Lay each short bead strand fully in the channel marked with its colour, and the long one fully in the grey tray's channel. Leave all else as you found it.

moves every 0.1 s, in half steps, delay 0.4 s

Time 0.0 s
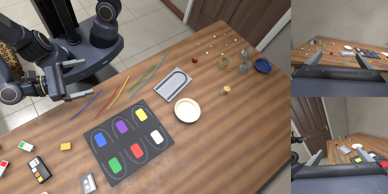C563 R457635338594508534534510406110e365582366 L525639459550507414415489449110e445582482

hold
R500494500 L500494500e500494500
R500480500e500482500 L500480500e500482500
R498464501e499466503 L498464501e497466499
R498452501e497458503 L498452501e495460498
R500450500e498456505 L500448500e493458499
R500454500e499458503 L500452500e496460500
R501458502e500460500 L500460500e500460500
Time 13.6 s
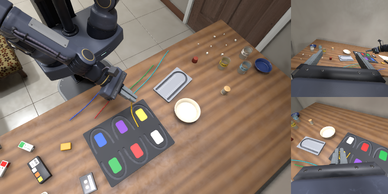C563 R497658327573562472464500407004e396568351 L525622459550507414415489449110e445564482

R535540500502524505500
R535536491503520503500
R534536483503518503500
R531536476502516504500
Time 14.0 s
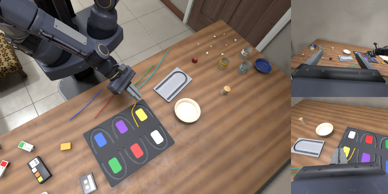C563 R503667333565565460448500415004e409571352 L525622459550507414415489449110e445564482

R528538474502512504500
R524534474503508501500
R518530472503506501500
R513524475
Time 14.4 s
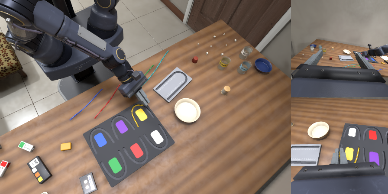C563 R511676330556568453435500424004e424577353 L525622459550507414415489449110e445564482

R510514483
R506506489
R503502492
hold
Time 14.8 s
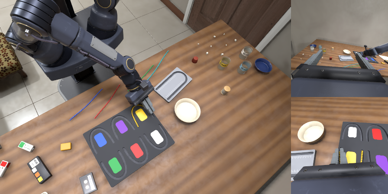C563 R516684324551570451431500428004e432584352 L525622459550507414415489449110e445564482

hold
R498498501
hold
R498498501499500498514
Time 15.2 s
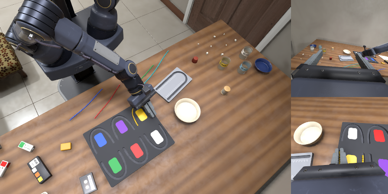C563 R517686322551570451431500428004e434587350 L525622459550507414415489449110e445564482

hold
R498498501500500500500
hold
hold
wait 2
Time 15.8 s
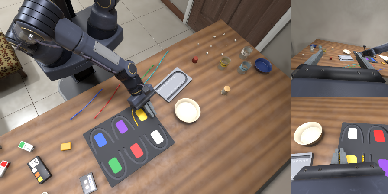C563 R518685322552570450431500428004e434587350 L525622459550507414415489449110e445564482

hold
R496494502500502500500e502496510
R493488503500506500503
R482472514500516500500
R468458527499528498508 L496498502
R449460547499540498500
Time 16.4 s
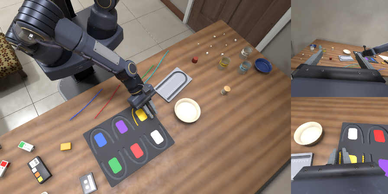C563 R518685322552570450431500428018e434587350 L525622459550507414415489449110e445564482

R432470563498550501505
R421480574498554501500
R416492577497556499504
R414502577497556499500
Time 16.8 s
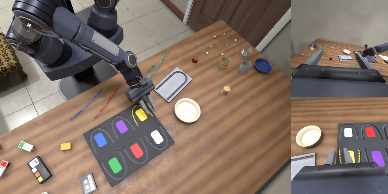C563 R513679326544569443420500440026e433583355 L525622459550507414415489449110e445564482

R418510576498554501500
R424516571498550501500
R434520560498544501500
R450524544501536502500
